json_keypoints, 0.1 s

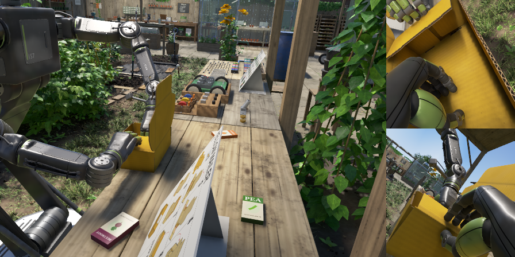R 468 -164 76, 5 78 -62, 3 62 78, 16, tips 16 38 121, 21 67 125, 4 69 124, -13 70 122, -28 72 109. L 492 4 17, -1 0 -100, -7 100 0, 29, tips 16 -25 124, 21 -68 125, 4 -71 125, -13 -72 122, -27 -75 109. Base. Camera 763 -1017 514, -8 93 -37, 99 11 5
{"right": {"points": [462.0, -257.8, 151.1, 467.4, -175.3, 62.3, 468.5, -153.1, 90.1], "thumb": [16.0, 37.5, 120.9], "index": [21.2, 67.4, 124.7], "middle": [3.8, 68.8, 123.9], "ring": [-12.5, 69.8, 121.9], "little": [-27.7, 72.3, 109.3]}, "left": {"points": [492.6, 3.4, 137.0, 490.0, 28.2, 17.1, 493.7, -20.9, 17.0], "thumb": [15.7, -25.5, 123.9], "index": [21.0, -68.5, 124.9], "middle": [3.8, -71.0, 124.8], "ring": [-12.6, -72.5, 121.6], "little": [-27.1, -75.1, 109.3]}, "base": [0.0, 0.0, 0.000]}

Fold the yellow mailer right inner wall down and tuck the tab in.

{"right": {"points": [462.8, -256.3, 143.0, 467.6, -170.2, 58.6, 468.2, -154.9, 77.8], "thumb": [16.0, 41.5, 119.9], "index": [20.2, 61.4, 123.7], "middle": [3.8, 67.8, 123.9], "ring": [-12.5, 65.8, 121.9], "little": [-27.7, 68.3, 109.3]}, "left": {"points": [491.8, 5.7, 126.2, 489.0, 33.5, 6.4, 493.0, -20.2, 6.0], "thumb": [15.2, -22.9, 124.4], "index": [20.6, -70.8, 125.2], "middle": [3.7, -72.3, 125.3], "little": [-27.1, -75.2, 109.3]}, "base": [0.0, -0.1, 0.000]}
